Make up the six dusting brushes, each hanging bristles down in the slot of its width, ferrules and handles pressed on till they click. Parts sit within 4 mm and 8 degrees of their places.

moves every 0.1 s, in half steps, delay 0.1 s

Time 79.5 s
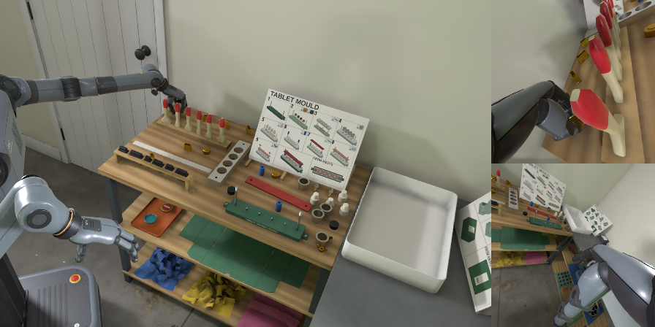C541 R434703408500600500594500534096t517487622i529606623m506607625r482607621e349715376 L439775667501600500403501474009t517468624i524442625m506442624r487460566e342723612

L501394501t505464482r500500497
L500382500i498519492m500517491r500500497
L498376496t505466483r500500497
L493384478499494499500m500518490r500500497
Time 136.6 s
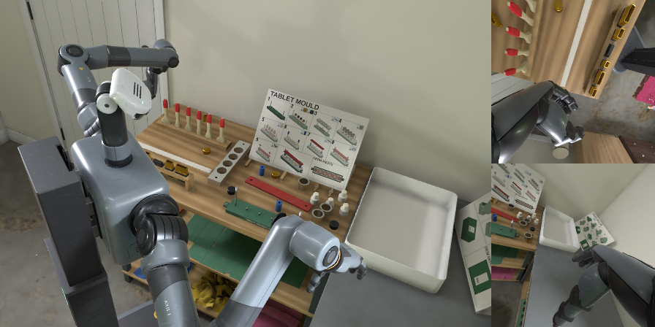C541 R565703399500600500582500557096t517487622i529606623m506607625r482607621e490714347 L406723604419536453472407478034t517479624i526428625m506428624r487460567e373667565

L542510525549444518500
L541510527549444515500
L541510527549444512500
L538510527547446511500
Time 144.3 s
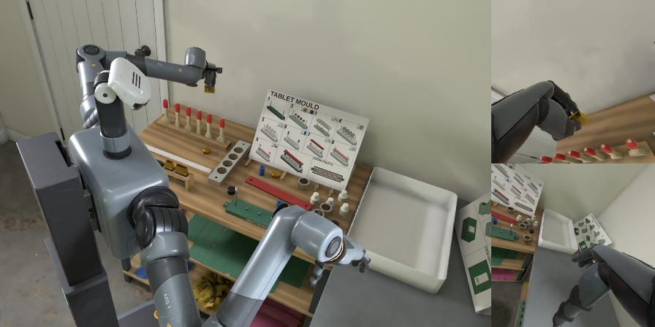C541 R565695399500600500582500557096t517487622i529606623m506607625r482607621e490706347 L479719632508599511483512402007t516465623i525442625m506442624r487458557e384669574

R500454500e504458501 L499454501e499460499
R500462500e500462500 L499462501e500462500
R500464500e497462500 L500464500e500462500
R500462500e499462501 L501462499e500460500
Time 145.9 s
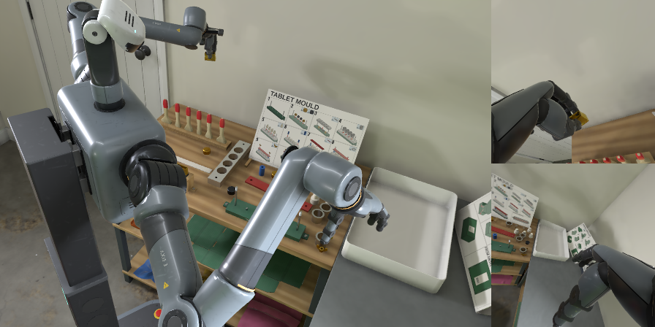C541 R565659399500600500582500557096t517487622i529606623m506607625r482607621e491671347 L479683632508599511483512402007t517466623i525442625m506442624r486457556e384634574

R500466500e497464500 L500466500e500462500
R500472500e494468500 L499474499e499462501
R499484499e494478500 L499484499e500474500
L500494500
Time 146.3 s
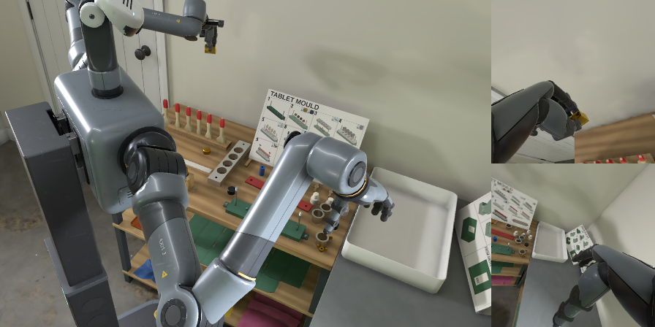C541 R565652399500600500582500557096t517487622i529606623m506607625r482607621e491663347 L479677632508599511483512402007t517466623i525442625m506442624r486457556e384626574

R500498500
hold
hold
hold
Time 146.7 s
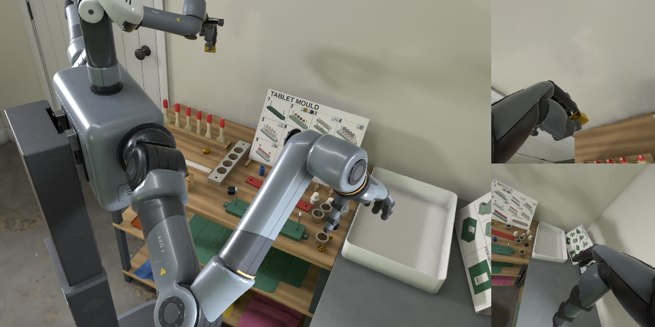C541 R565651399500600500582500557096t517487622i529606623m506607625r482607621e490662347 L479676632508599511483512402007t517466623i525442625m506442624r486457556e384625574

B499500502
B495500513
B488500531
R496498502 L493498499 B481499550
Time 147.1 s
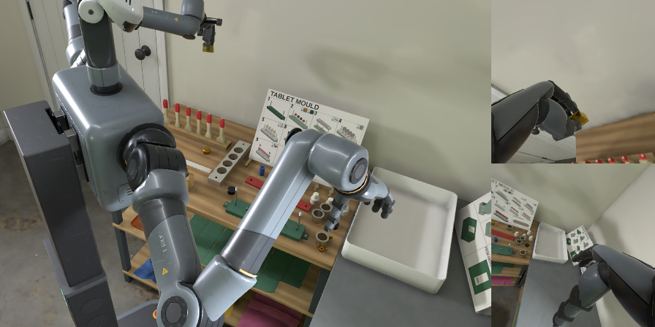C541 R565651400500600500582500557096t517487622i529606623m506607625r482607621e491662347 L477676632507599511484512402007t517466623i525442625m506442624r486457556e382625573

R492496503 L487496499 B477499561
L487496499 B476498563
B477499557
B482499545
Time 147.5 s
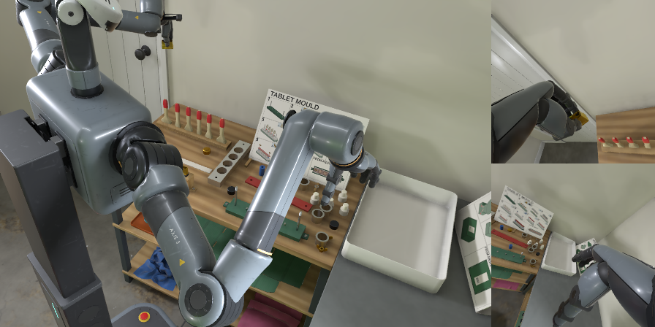C541 R563650421501600500570500572096t517487622i529606623m506607625r482607621e500662354 L432675633505599512503512401007t517466623i525442625m506442624r486457556e355625559

L510500498500500500500 B489500526
R510504498
L510502504
R504502501 L507502504
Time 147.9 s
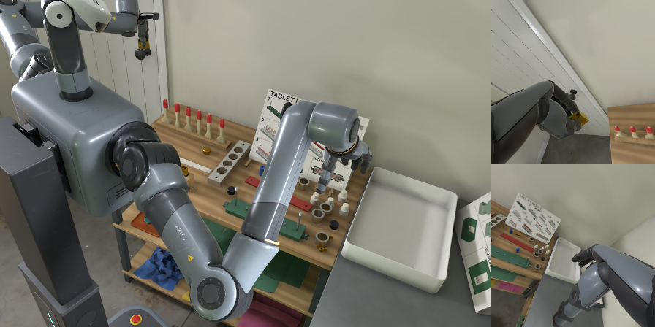C541 R562651428501600500565500576096t517487622i529606623m506607625r482607621e504662358 L417675630505599513509512401007t517466623i525442625m506442624r486457556e341625548

hold
hold
hold
hold
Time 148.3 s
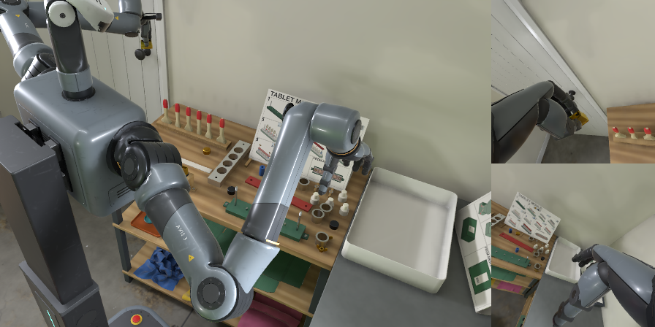C541 R562651427500600500565500576096t517487622i529606623m506607625r482607621e504662358 L419675630505599513509512401007t517466623i525442625m506442624r486457556e342625549

hold
hold
hold
L502518483500504500500
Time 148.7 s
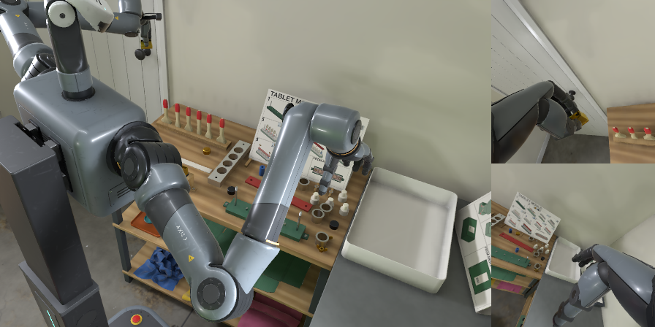C541 R562651427500600500565500576096t517487622i529606623m506607625r482607621e504662358 L419675630505599513509512401007t517466623i525442625m506442624r486457556e342625549

L507538463499510501500
L513560441499514501500
L519578426497518503500
L522590420497520503500
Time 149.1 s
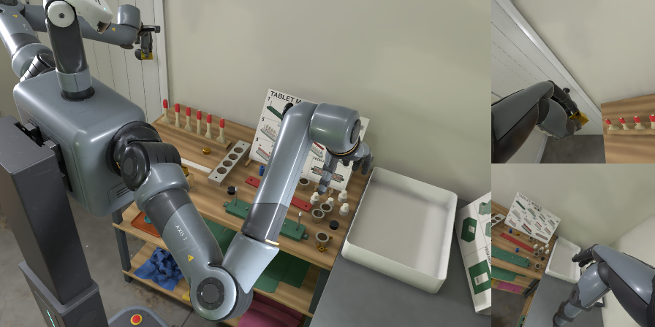C541 R562651427500600500565500576096t517487622i529606623m506607625r482607621e504662358 L421685621505599512501512401007t517466623i525441625m506442624r486457556e340625548

L523594415496522502500
L523594415496522502500
L522594414496522502500
L522594414494522503500
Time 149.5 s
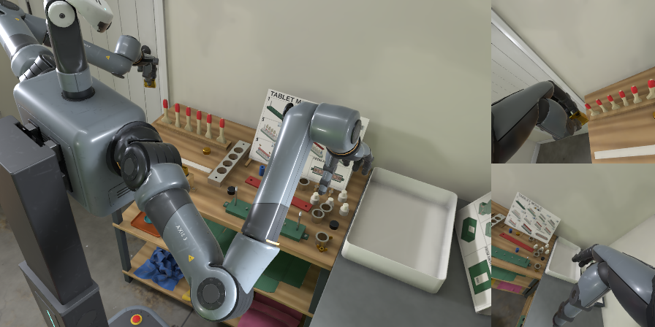C541 R562651427500600500565500576096t517487622i529606623m506607625r482607621e504662358 L425705603504600509485509402007t517466623i525441625m506442624r486457556e338627547

L523592415496522502500
L525592417497522503500
L523594415497522503500e513556515
L523594415496522502500
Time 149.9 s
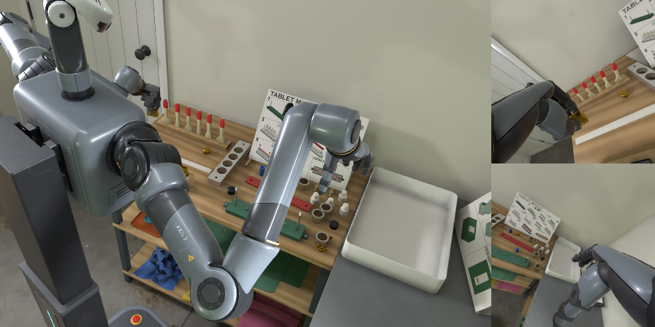C541 R562651427500600500565500576096t517487622i529606623m506607625r482607621e504662358 L430725584503600506469507405007t517466623i525441625m506442624r486457556e339637549

L523592418496520502500
L519596426496518502500
L514596440496516502500
L508582464
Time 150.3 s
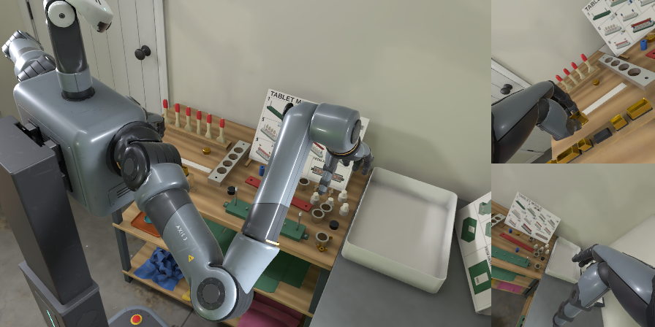C541 R562651427500600500565500576096t517487622i529606623m506607625r482607621e504662358 L434745568502600503456504410007t517466623i525441625m506442624r486457556e343652551

L504560487
L500532497500502500500
hold
Lt505466483i498521491
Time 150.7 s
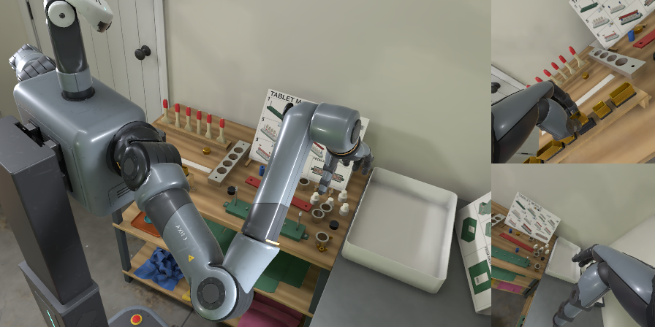C541 R562651428500600500565500576096t517487622i529606623m506607625r482607621e504662358 L435756565502600502453503412007t517466623i525441625m506442624r486457556e345662550

hold
hold
hold
L501500501
hold
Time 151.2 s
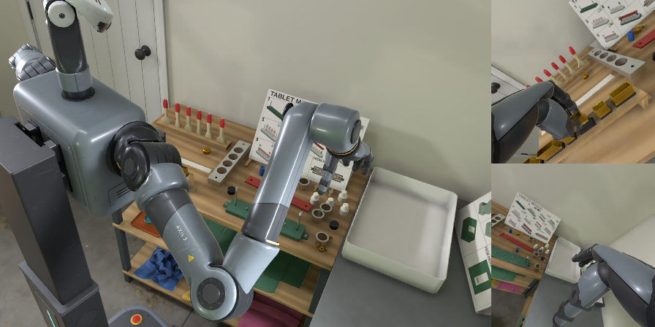C541 R562651427500600500565500576096t517487622i529606623m506607625r482607621e504662358 L435756565502600502453503412007t517466623i525441625m506442624r486457556e345662550

hold
hold
L501508499499500499500
L501516499497500497500e506504503
L501516499
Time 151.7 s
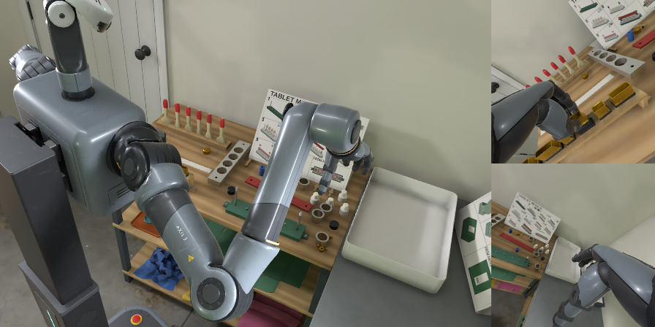C541 R562651427500600500565500576096t517487622i529606623m506607625r482607621e504662358 L435757565502600502453503412007t517466623i525441625m506442624r486457556e345663550

L500510500
L499508499
L500506500
L500506500
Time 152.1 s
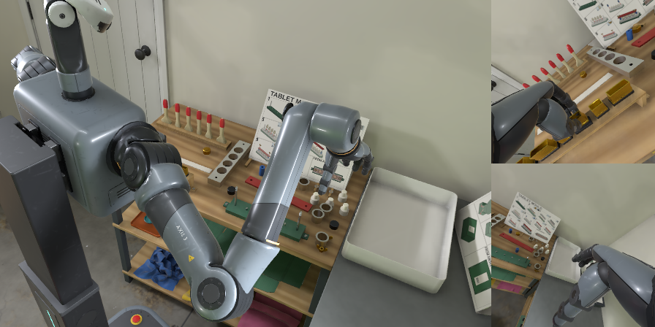C541 R562651427500600500565500576096t517487622i529606623m506607625r482607621e504662358 L435760564503600501453502412007t517466623i525441625m506442624r486457556e346664550

L500506500
hold
L500502500
hold
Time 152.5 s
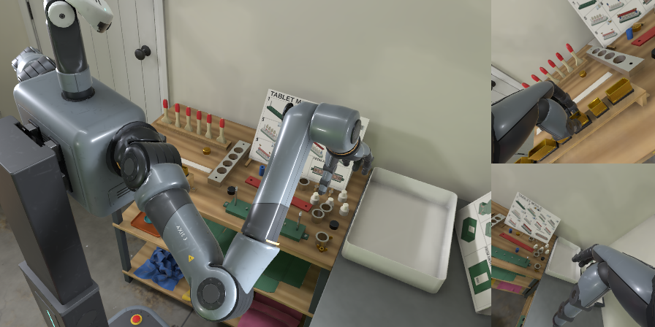C541 R562651427500600500565500576096t517487622i529606623m506607625r482607621e504662358 L435760565503600501453502412007t517466623i525441625m506442624r486457556e347664550

hold
L499506499
L499514499
L500518500
L500522500500502500500
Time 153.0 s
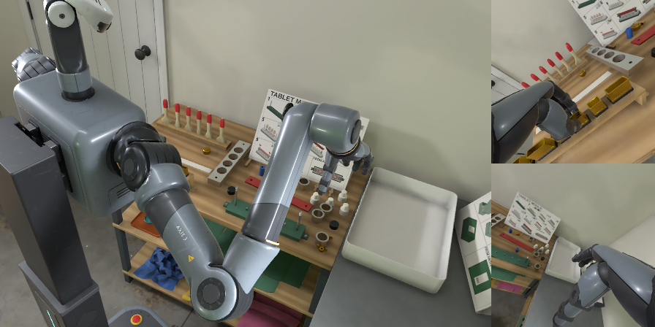C541 R562651427500600500565500576096t517487622i529606623m506607625r482607621e504662358 L435762564503600501453502412007t517466623i525442625m506442624r486457556e347665550

L497528500
L497532500t505464482i498520491m500517491
L500530500
hold
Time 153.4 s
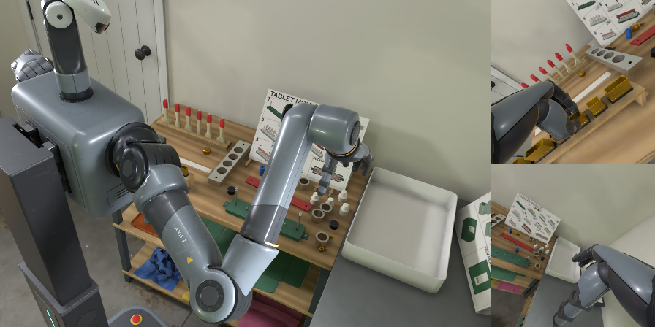C541 R562651426501600500565499576096t517487622i529606623m506607625r482607621e504662358 L435762565504600502452504412007t517466623i524442625m506443624r486457556e347666550

R505500507
hold
Lt504472488i499515494m500513494
L499518499t501490497i500505498m500505498
L499506499t500501500i500499500m500499500
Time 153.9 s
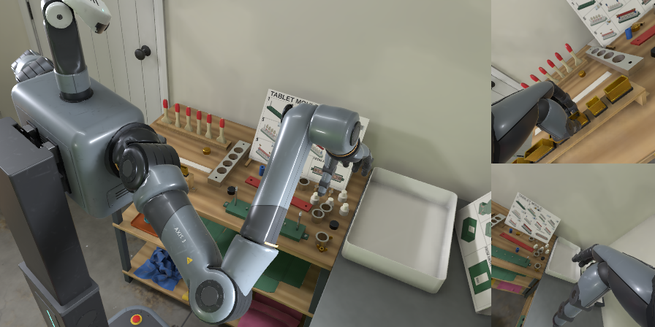C541 R562651426501600500565499576096t517487622i529606623m506607625r482607621e504662358 L436762565504600502453504412007t516466623i524442624m506443623r486457556e347667550

L500502500t500501500i500499500m500499500
L500496500t500501500i500499500m500498500
R499500501 L500472500501500499500t500501500i500498500m500498500
R499500499 L506448505504498498500t500504500i501494500m500494500r500501502
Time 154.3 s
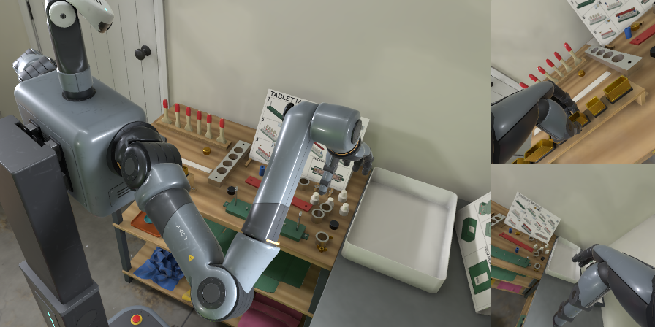C541 R562651427500600500565500576096t517487622i529606623m506607625r482607621e504662358 L436762565503600501452502412012t516469623i525440625m506441624r486457556e347666550

L532436530t501511500i501488500m500489500r500501505e512468519
L559438560i501489500m500489501r500501505
L580456579499500501500t501506500m500492501r500501505
L590470588499498501500t500502500r500501505
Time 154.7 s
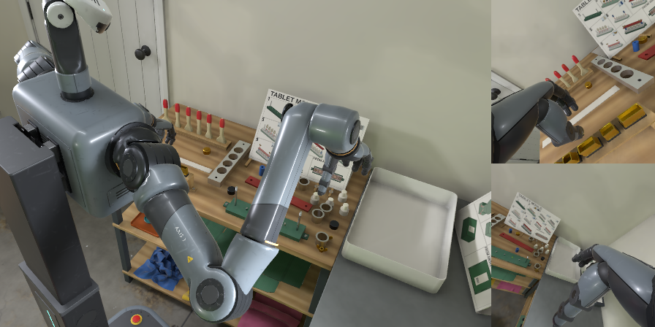C541 R562651427501600500565499576096t517487622i529606623m506607625r482607621e504662358 L444749573504600503453504412033t517479623i526429625m506429624r487458561e349660553

L593474591499498501500r500501505e578510531
L592474592499498501500e585504529
L592474592e589506524
L590476591500498500500e594508519
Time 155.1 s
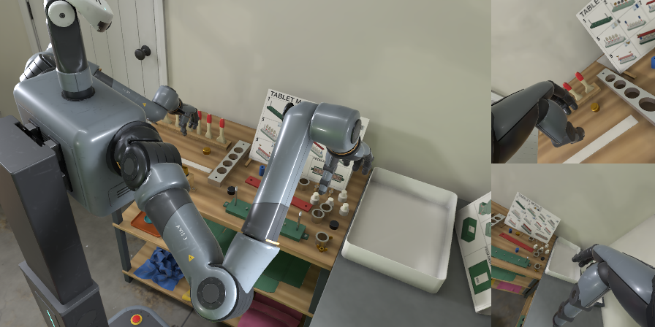C541 R562651427500600500565500576096t517487622i529606623m506607625r482607621e504662358 L464744592502600501454502411036t517480623i526427625m506427625r487459566e365662559

L590476591500498500500e595504511
L590478594500498500500e605504504
L589490590e616506495
L579502580501498501500
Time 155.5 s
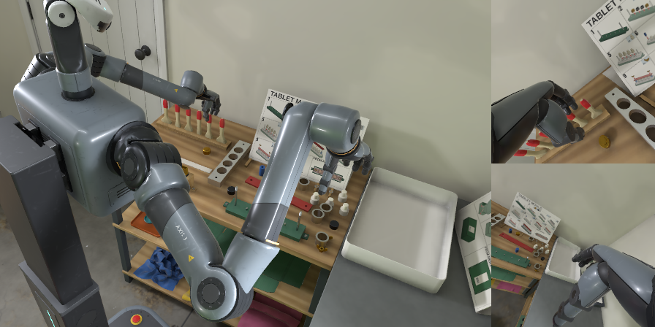C541 R562651427501600500565500576096t517487622i529606623m506607625r482607621e504662358 L484739611502600499455500411036t517480623i526427625m506427625r487459566e386663562

L549524550
L521540522
L502534507
hold
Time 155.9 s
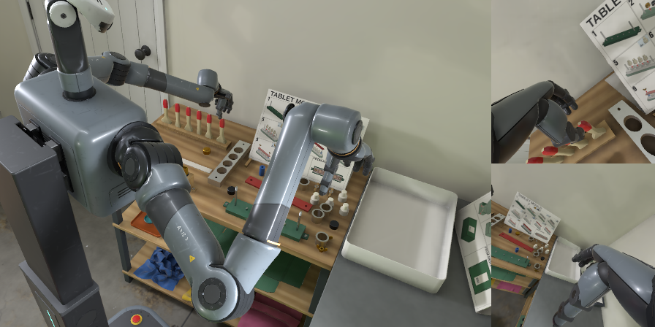C541 R563651427500600500565500576096t517487622i529606623m506607625r482607621e504662358 L494745620501600499456500410036t517480623i526427625m506427625r487459566e406667557

hold
hold
hold
hold
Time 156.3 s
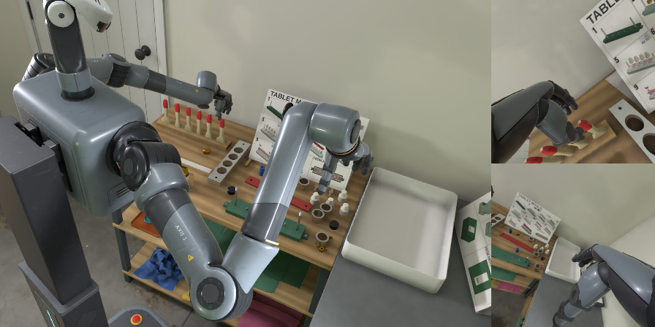C541 R562651427500600500565500576096t517487622i529606623m506607625r482607621e504662358 L493745620501600500456500410036t517480623i526427625m506427625r487459566e407668556

L499502499
L499504499
hold
hold
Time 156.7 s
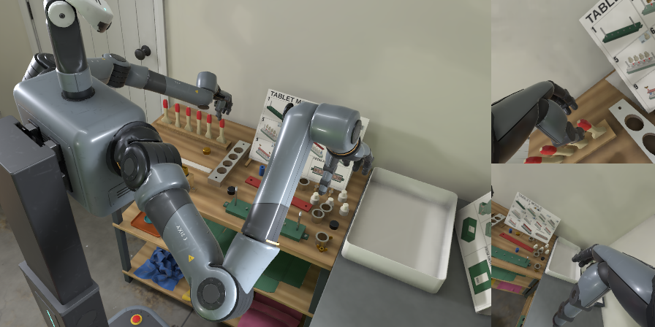C541 R562651427500600500565500576096t517487622i529606623m506607625r482607621e504662358 L493746620501600500456501410036t517480623i526427625m506427625r487459566e406668556

R500500500
hold
L500508500t500495500i500505500m500505500
L500524500
L497536500499500501500i500505500m500505500
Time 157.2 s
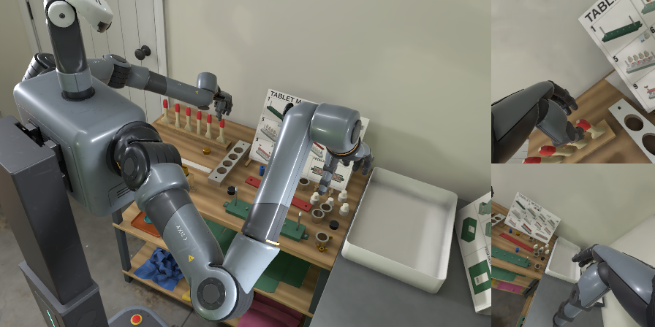C541 R562651427500600500565500576096t517487622i529606623m506607625r482607621e504662358 L494747620501600500456501410031t517478623i526430625m506429625r487459566e407668556

L499536499t500496500i500505500m500505500
L500530500i500505500m500505500
L500520500t500497500i500505500m500505500
L500510500t500497500i500505500m500505500
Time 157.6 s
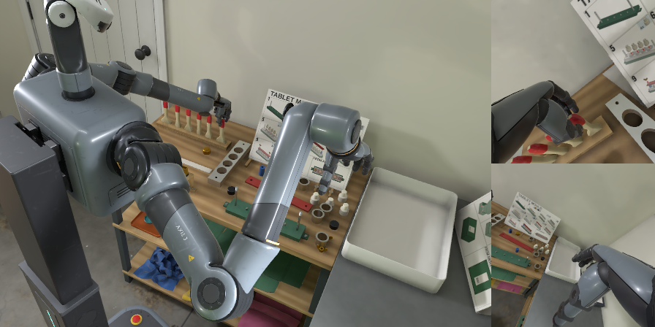C541 R562651427500600500565500576096t517487622i529606623m506607625r482607621e504662358 L493755620501600499456499410021t517473623i525436625m506436625r487459566e411672552

Lt500496500i500505500m500505500
L500502500t500496500i499505500m500506500
Lt500496500i499505500m500506500
Lt500498500i499506500m500506500
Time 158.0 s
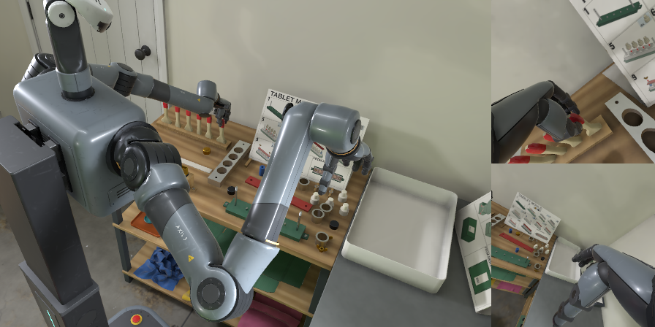C541 R562651427500600500565500576096t517487622i529606623m506607625r482607621e504662358 L493755620501600499456500410011t517470624i525442625m506442625r487459566e412673552

Lt500493498i500504498m500504498
L500494500t502477491i499510495m500510494r500500498
L500484500t505463483i499516492m500515490r500500497
L499466499t506460480i498519491m500518489
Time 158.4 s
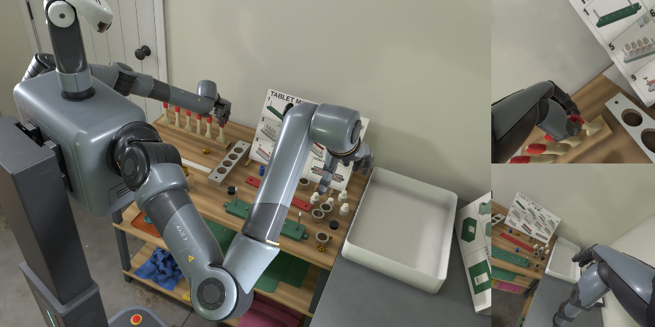C541 R562651427500600500565500576096t517487622i529606623m506607625r482607621e504662358 L493755620501600499456500410007t517468623i524444624m506444624r487459565e412673552

L495452493i498521490m500519489r500500497
L486446471499502499500r500500497
L470444440e408482530
L455446416501500499500r500500497
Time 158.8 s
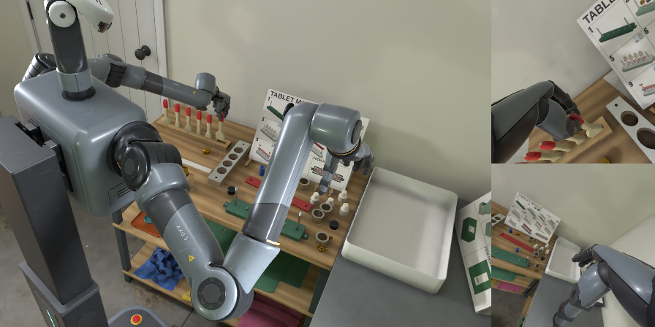C541 R562651427500600500565500576096t517487622i529606623m506607625r482607621e504662358 L491744616501600499455500411006t517467623i524444624m506444624r487459561e403668557

L447450400501500499500
L446456393500502497500
L446460391r500499498e417478502
L447460392500502500500e428476499
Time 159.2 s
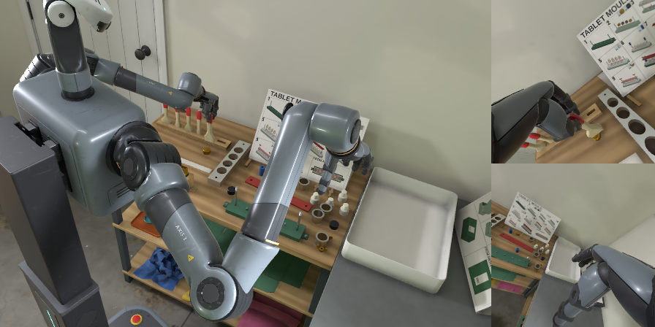C541 R562651427500600500565500576096t517487622i529606623m506607625r482607621e504662358 L482734598504600501455503411006t517467623i524443624m506444624r487459559e381666561

L447460392500502500500e436478496
L447460389r500499499e442480493
L447460389499502499500e449480491
L449468393
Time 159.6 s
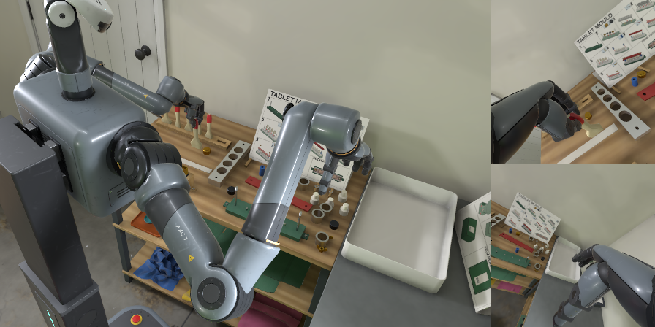C541 R562651427500600500565500576096t517487622i529606623m506607625r482607621e504662358 L468724572505600502454505411006t517467623i524443624m506444624r487458557e367661560

L450484400500500500500
L463508422
L480536460
L494542486499502501500
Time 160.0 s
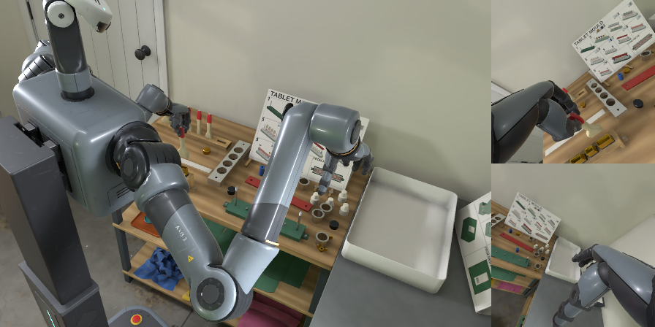C541 R562651427500600500565500576096t517487622i529606623m506607625r482607621e504662358 L459722554506600503454506412006t517467623i524443624m506444624r486458557e359661557

hold
L500506500
hold
hold
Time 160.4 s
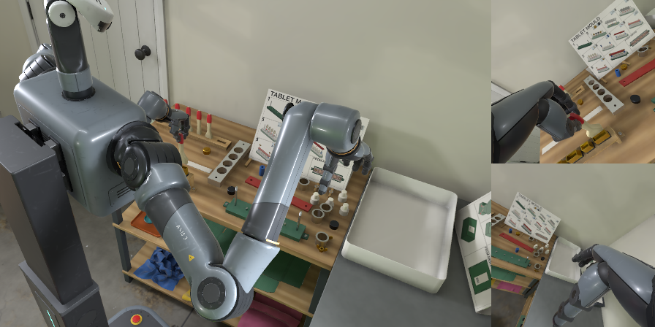C541 R562651428500600500565500576096t517487622i529606623m506607625r482607621e504662358 L459727553506600503453505412006t517467623i524443624m506444624r486458557e358663557

hold
hold
L499498501
hold
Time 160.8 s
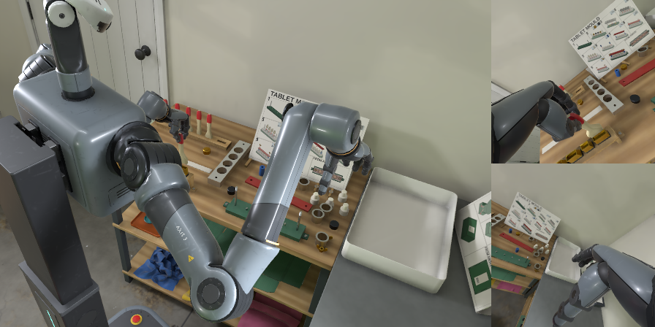C541 R562651427500600500565500576096t517487622i529606623m506607625r482607621e504662358 L459727553506600503453505412006t517467623i524443624m506444624r486458557e358663557

hold
hold
L501512501499504504500
L501524501497508506500e507498504
L500522503499508504500
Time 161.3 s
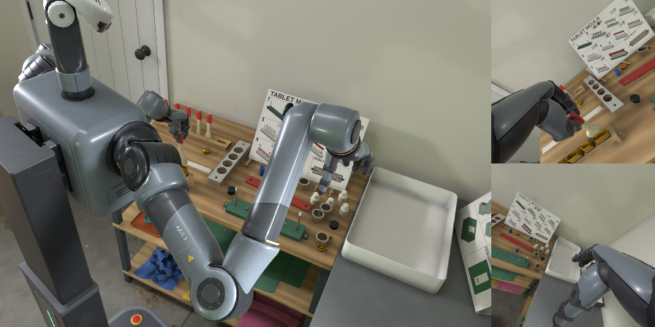C541 R562651427500600500565500576096t517487622i529606623m506607625r482607621e504662358 L458727553505600503453505412006t517467623i524443624m506444624r486458557e359663557

L499512501
L500508500
L499508499
L499506499
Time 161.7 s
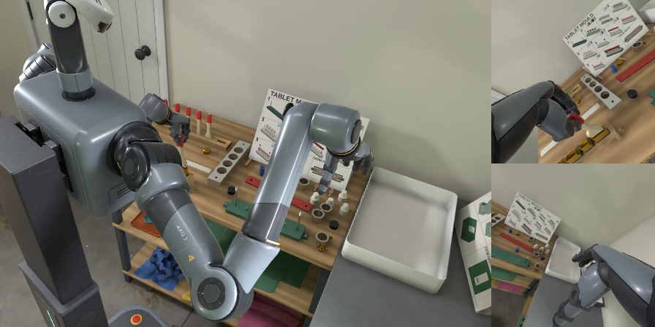C541 R562651427500600500565500576096t517487622i529606623m506607625r482607621e504662358 L459731553503600502449503414006t517467623i524443624m506444624r486458557e359663557

L500506500
L501506501
L500508500
hold
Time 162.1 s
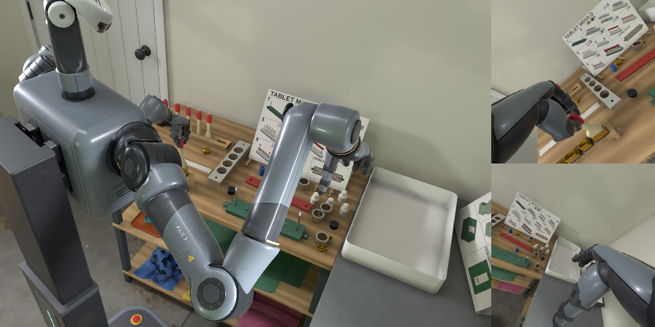C541 R562651427500600500565500576096t517487622i529606623m506607625r482607621e504662358 L459732553503600502449503414006t517467623i524443624m506444624r486458557e359664557

hold
hold
L500506500
L500516500
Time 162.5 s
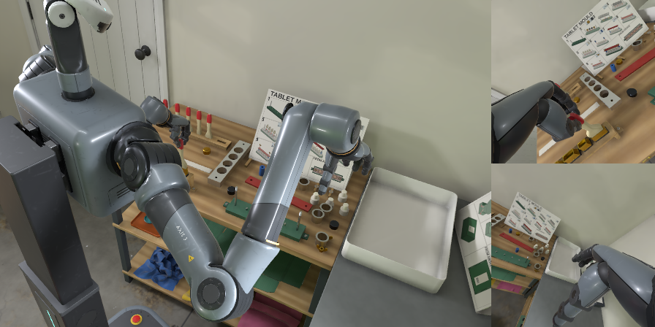C541 R562651427500600500565500576096t517487622i529606623m506607625r482607621e504662358 L459733553503600502449503414006t517467623i524443624m506444624r486458557e359665557

L500522500
L500522500
L499526499
L496534499
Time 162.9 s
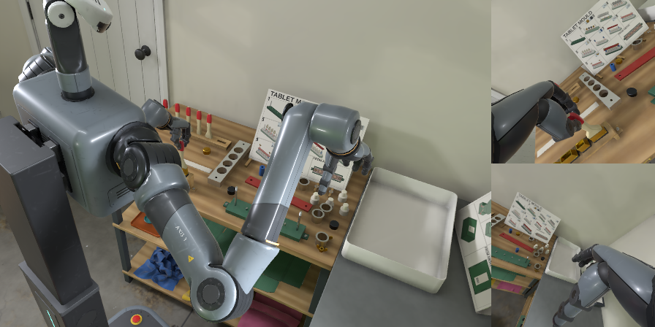C541 R562651427500600500565500576096t517487622i529606623m506607625r482607621e504662358 L459735553504600502449504414006t517466623i524443624m506444624r486458557e360666556

L494534500
L494530500
L496518502
L496506502
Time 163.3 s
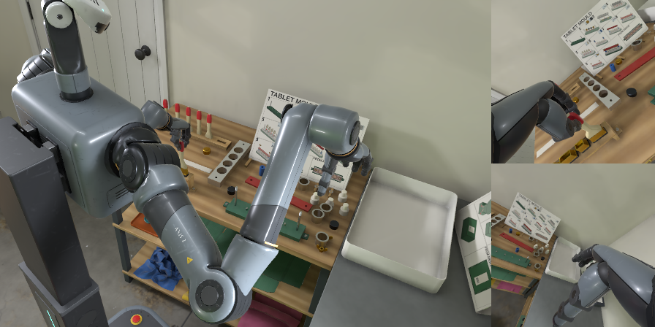C541 R562651427501600500565499576096t517487622i529606623m506607625r482607621e504662358 L459736553504600503449505414006t517466623i524444624m506444624r486458557e360667556

L496494502
L497486500
L500480500
L500480497e500484506
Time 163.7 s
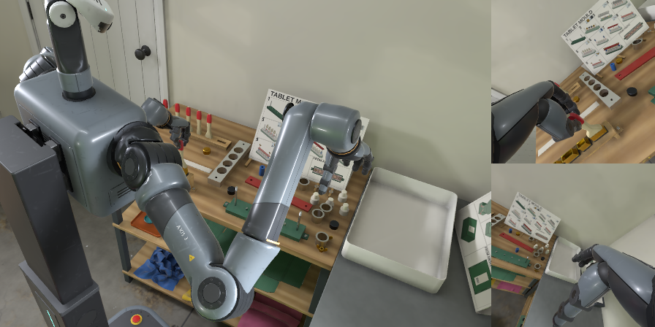C541 R562651428500600500565500576096t517487622i529606623m506607625r482607621e504662358 L459734554503600502449503414006t517467623i524444624m506444624r486458557e359666556

L499488499
hold
hold
hold
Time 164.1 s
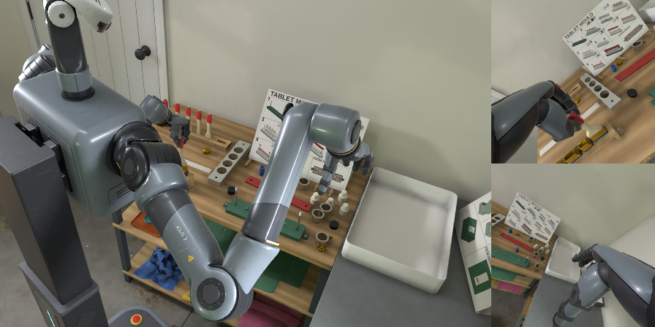C541 R562651427500600500565500576096t517487622i529606623m506607625r482607621e504662358 L459732553503600502449503414006t517467623i524444624m506444624r486458557e359664557

L501504499500502500500
L501510499500504500500
L501512499
L500510500
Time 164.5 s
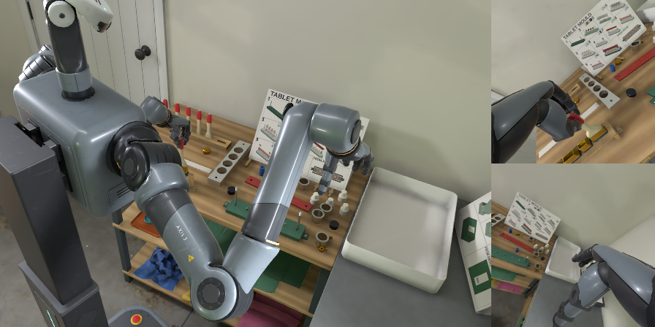C541 R562651427500600500565500576096t517487622i529606623m506607625r482607621e504662358 L459733553503600502447503415006t517467623i524444624m506444624r486458557e359664557

L500512500
L500512500
L500508500
hold
